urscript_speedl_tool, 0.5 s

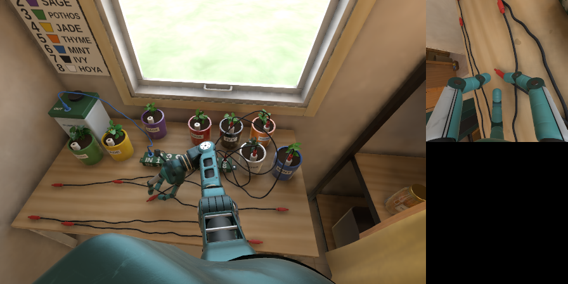R -209 717 333, -62 71 -31, 64 70 32, 29, tips 0 -23 152, 20 12 153, -20 11 153. Base. Head 41 52. Camera 764, 0 78 62, 100 0 0

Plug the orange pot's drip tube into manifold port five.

speedl(in_tool([0.005, 0.006, 0.019, 0.00, 0.00, 0.00]), a=5)
rq_move(205)
set_thumb([0.000, 0.000, 0.000])
set_index([0.000, 0.000, 0.000])
set_middle([0.000, 0.000, 0.000])
set_base([0.000, 0.000, 0.000])
set_head([0.00, 0.00])
